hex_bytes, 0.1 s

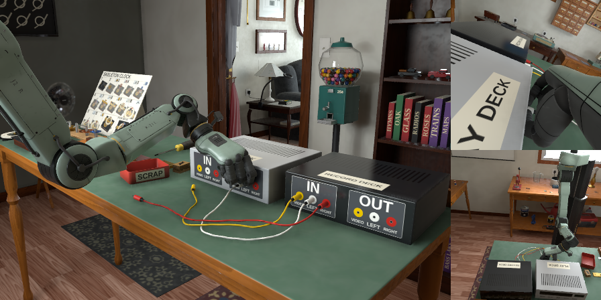R 42 372 1011, 31 95 3, 61 -17 -78, 1, tips 20 42 128, 24 69 131, 8 54 76, -14 52 68. Base. Camera 405, 0 26 97, 100 1 0

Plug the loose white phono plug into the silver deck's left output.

800800800800800800E878127D680D7F38368008007F884B8007EF836800800800
